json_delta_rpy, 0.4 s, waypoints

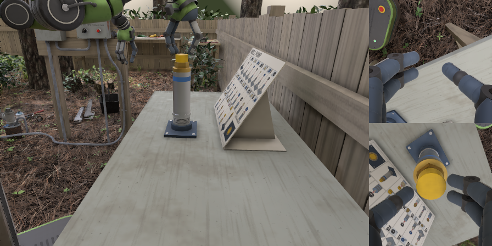R 516 -236 280, -3 2 -100, -44 90 3, 41, tips 0 -30 144, 12 29 146, -12 28 146. L 521 221 192, 0 0 -100, 94 34 0, 29, tips 0 24 145, 12 -23 147, -12 -23 146. Base. Camera 34 -935 365, 54 76 -37, 82 -57 1

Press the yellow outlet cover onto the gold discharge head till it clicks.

{"right": {"position": {"x": -35.0, "y": -13.7, "z": 65.5}, "rotation": {"roll": 0.0, "pitch": 0.1, "yaw": 0.0}, "grip": 0.55, "thumb": {"thumb_x": 0.0, "thumb_y": -13.6, "thumb_z": 2.1}, "index": {"index_x": 0.0, "index_y": 14.0, "index_z": 0.0}, "middle": {"middle_x": 0.0, "middle_y": 15.0, "middle_z": 0.0}}, "left": {"position": {"x": 0.0, "y": 0.1, "z": -0.2}, "thumb": {"thumb_x": 0.0, "thumb_y": 1.0, "thumb_z": 0.0}, "index": {"index_x": 0.0, "index_y": -0.5, "index_z": 0.0}, "middle": {"middle_x": 0.0, "middle_y": -0.6, "middle_z": 0.0}}}
